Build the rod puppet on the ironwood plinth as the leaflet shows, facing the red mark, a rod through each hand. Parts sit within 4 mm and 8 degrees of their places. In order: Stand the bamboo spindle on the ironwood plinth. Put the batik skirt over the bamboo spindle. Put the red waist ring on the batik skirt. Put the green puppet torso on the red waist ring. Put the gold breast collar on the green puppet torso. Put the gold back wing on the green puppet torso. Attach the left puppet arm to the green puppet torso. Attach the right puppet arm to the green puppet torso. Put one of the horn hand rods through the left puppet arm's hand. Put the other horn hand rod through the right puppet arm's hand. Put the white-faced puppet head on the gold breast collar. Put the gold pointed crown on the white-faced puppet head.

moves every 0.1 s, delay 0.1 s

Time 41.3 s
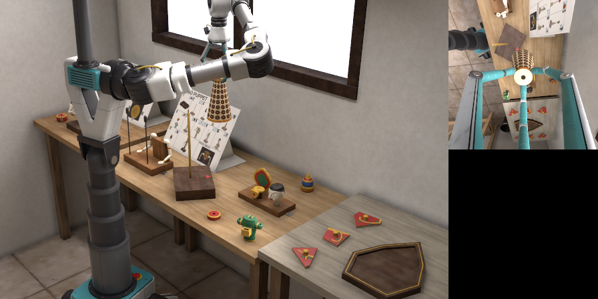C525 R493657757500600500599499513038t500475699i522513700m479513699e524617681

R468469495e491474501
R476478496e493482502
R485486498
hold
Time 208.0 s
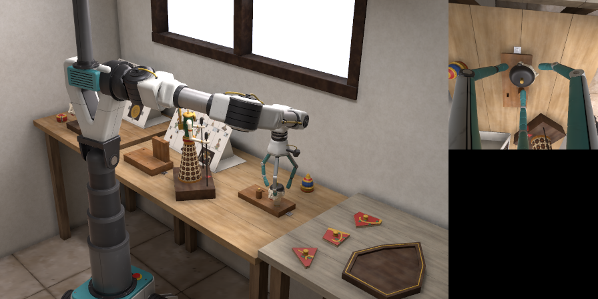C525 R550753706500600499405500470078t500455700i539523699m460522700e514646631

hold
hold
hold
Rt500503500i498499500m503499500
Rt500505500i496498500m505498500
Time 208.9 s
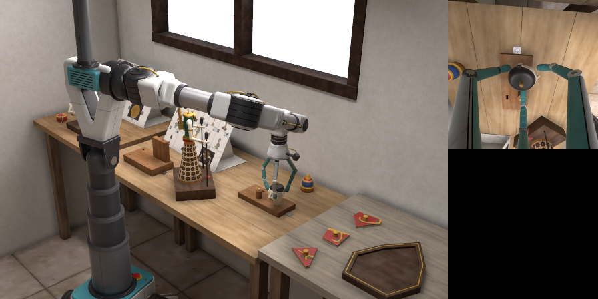C525 R550755706500600500405500470065t500462700i534520699m467519700e514646632

Rt500505500i496498500m505497500
Rt500505500i496498500m505497500
Rt500500499i496498500m500499500
Ri496498500
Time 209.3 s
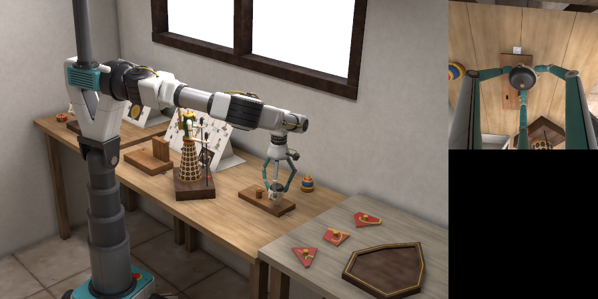C525 R550755706500600500405500470056t500466700i529517699m470518700e514646632

Rt500499500i496498500
Rt500499500i496498500
Rt500501500i499499500m503499499
Rt500506499i493496498m510495498
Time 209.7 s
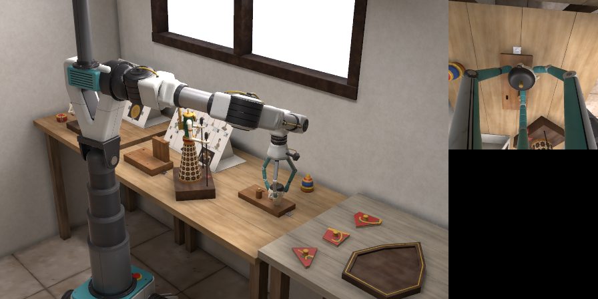C525 R550755706500600500405500470056t500464699i527516699m469517700e514646632

Rt500512498i487492496m516491496
Rt500514497i482490495m518489495
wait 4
R498497500
hold
hold
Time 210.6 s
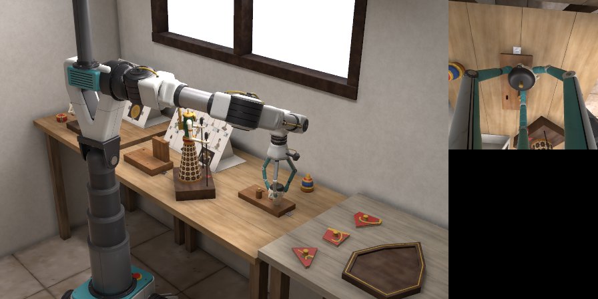C525 R550755706500600500405500470052t500466699i525515699m471517699e514646632

hold
R498483501
R497467501500498500500
R491447505500493500500
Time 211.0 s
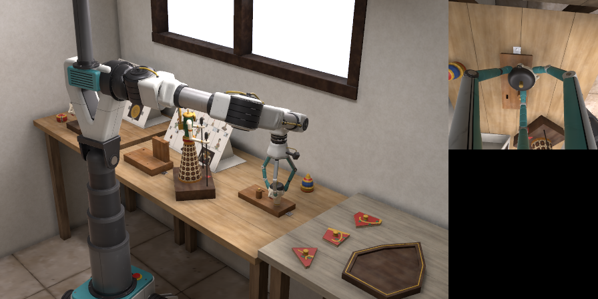C525 R550751706500600500405500470052t500466699i525515699m471517699e513646630

R483437509500486500500
R470435516500475500500
R459439522500465500500
R451445527500458500500
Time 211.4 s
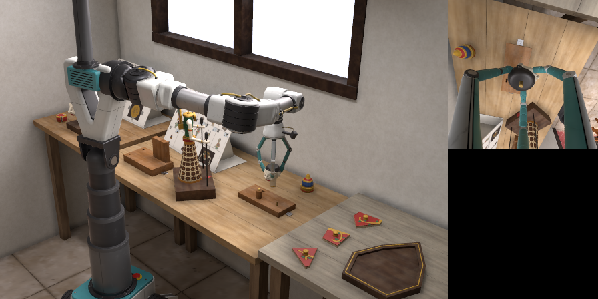C525 R544733709500600501412501453052t500466699i525515699m471517699e511646627

R447449529499454500500i483492495m517488495
R446450530499453500500
R445451530499452501500
R445451530500452501500
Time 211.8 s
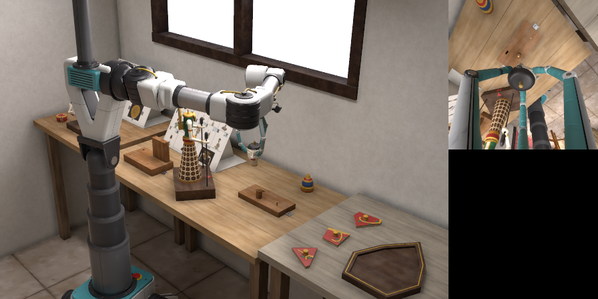C525 R527716719501600500447501415052t500466699i525515699m470516699e513644630

R445451530500452501500
R445451531500452500500
R445451531500452500500i485491496m518490495
R445451531499452501500e516473541
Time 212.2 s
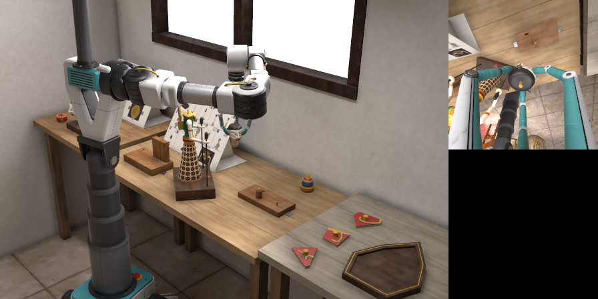C525 R509700729501600501501501400052t500466699i525515699m470516699e518640640

R445451530499452501500e514470547
R445451530499453500500e512467549
R445451530500453500500e508467552
R445452530500453501500e504465553
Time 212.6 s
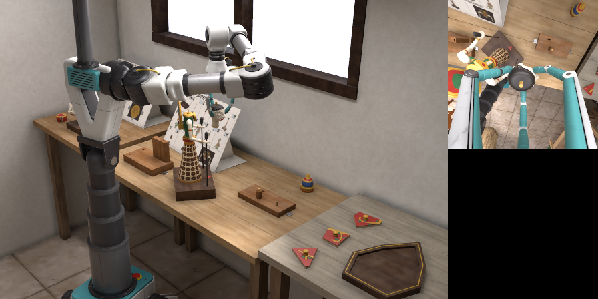C525 R491684739501600500553500415052t500466699i525515699m471517699e523629657

R447453529500454501500
R452460525500459501500
R459468521500465501500
R471486515500476501500
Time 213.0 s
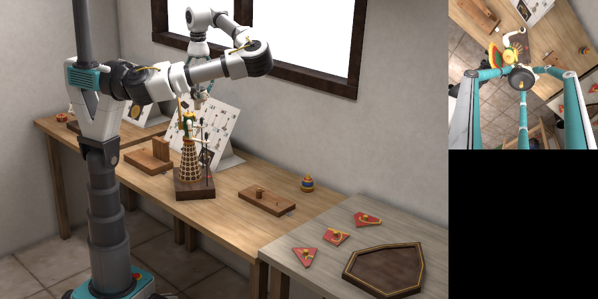C525 R474670748500600500588500453052t500466699i525515699m471517699e524617676

R482500509500485500500
R491507503
hold
R498501499
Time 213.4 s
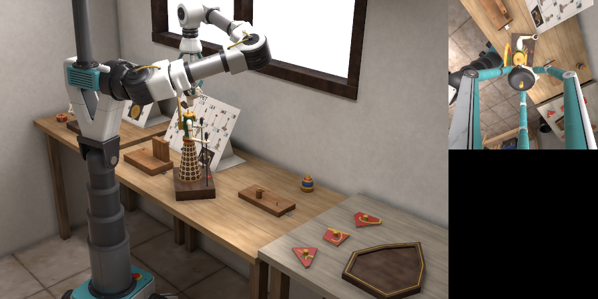C525 R468669751500600500595500469052t500466699i525515699m471517699e523614685

hold
R499499500500500501500
hold
R498499500
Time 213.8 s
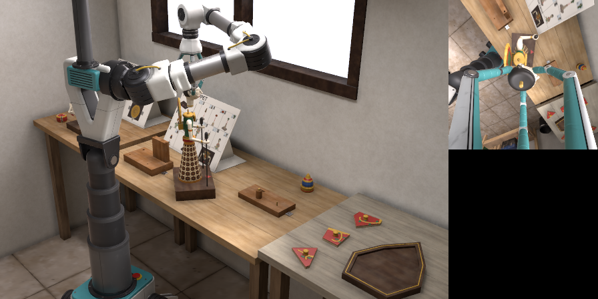C525 R468669751500600500595500469052t500466699i525515699m471517699e523614684

hold
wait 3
R498500500
hold
hold
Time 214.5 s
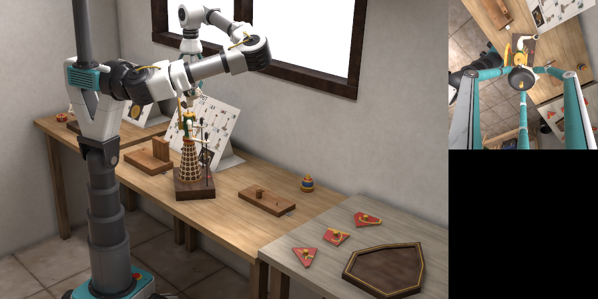C525 R468669751499600500595501469052t500466699i525515699m471517699e523615684

Ri484492496m518488495
hold
hold
R494500506500498499500
R491502512500497499500
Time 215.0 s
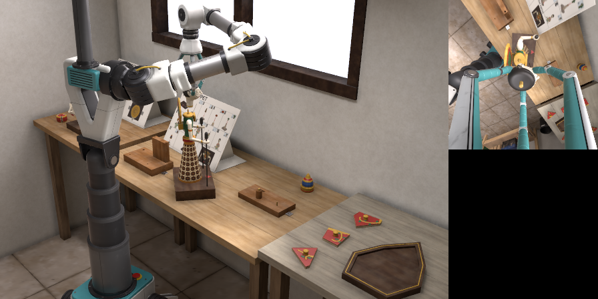C525 R468670751499600500595501469052t500466699i525515699m470517699e523615684

R489505514500497500500
R491506511500497500500
R494504505
hold
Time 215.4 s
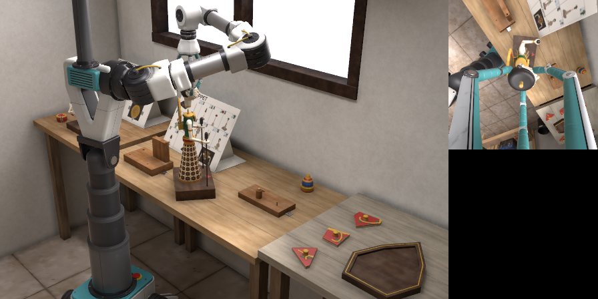C525 R466671755500600500596500473052t500466699i525515699m470517699e523614690

R498500500
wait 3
R498499500
R498501500
R498503500
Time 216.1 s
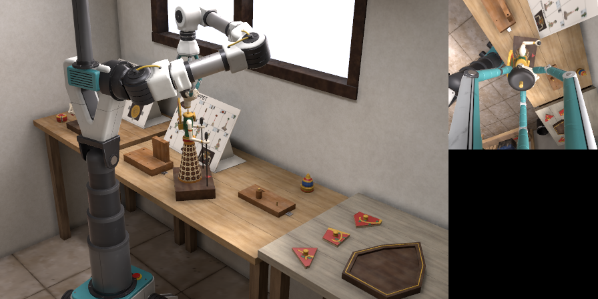C525 R465672755500600500596500473052t500466699i525515699m470517699e523614690

R498504500
R498504500
R498503500e501501494
R499503499
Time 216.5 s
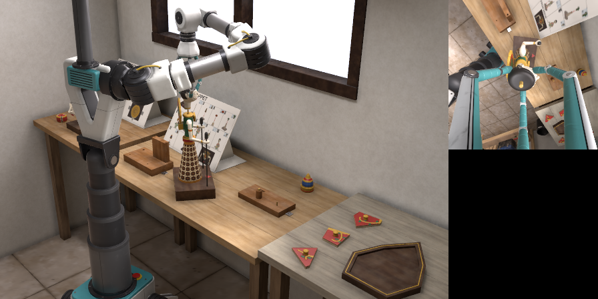C525 R465673756500600500596500473052t500466699i525515699m470517699e523615690

R499503499
R498499500
R498498500
hold
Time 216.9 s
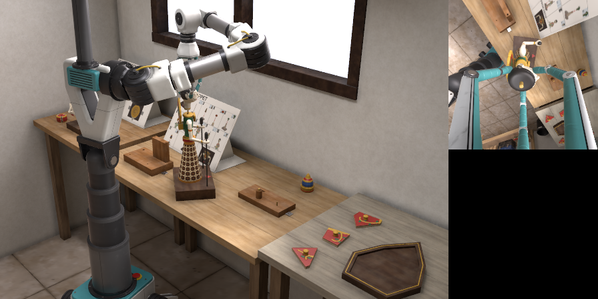C525 R465674755500600500596500473052t500467699i525515699m470517699e523614690

Rm518490495
hold
hold
R497491497
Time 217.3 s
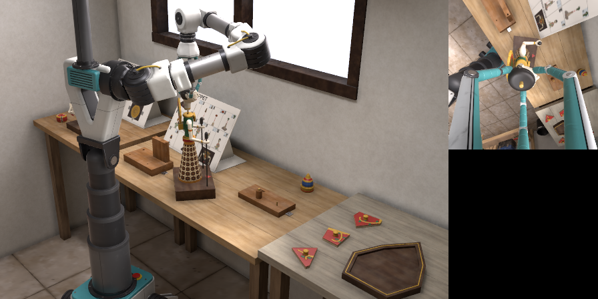C525 R465674755500600500596500473052t500467699i525515699m471517699e523614690

R496484494
R494484489
R492490486
R493496488
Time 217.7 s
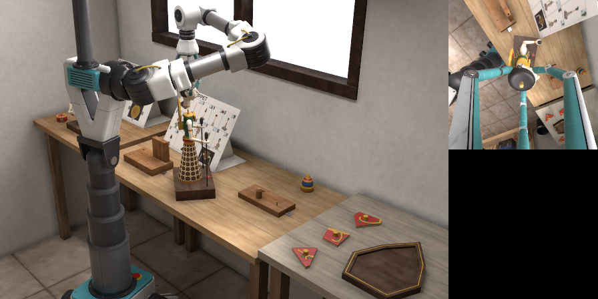C525 R465670754500600500596500473052t500467699i525515699m471517699e522613689

hold
R497499498
hold
hold
